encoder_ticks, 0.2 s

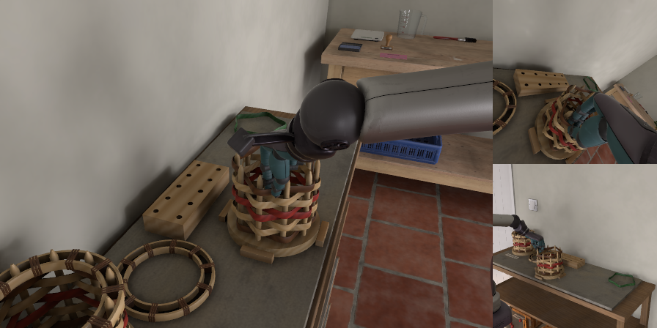R joints -75 34 -66 92 -13 57 75, 540 114 152, 6 -13 -99, 62 -77 13, 0, tips 15 40 123, 23 50 126, 6 51 125, -10 43 56, -22 42 51. Torso joints 582. Base. Camera 390 637 525, 31 -80 -52, -93 -36 1
1191,2439,1300,3100,1897,2691,2902,0,15,40,123,23,50,126,6,51,125,-10,43,56,-22,42,51,582,0,0,2048

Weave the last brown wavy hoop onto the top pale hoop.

1195,2446,1307,3106,1902,2687,2902,0,21,76,101,17,30,116,4,32,112,-10,43,56,-21,41,51,581,0,0,2048
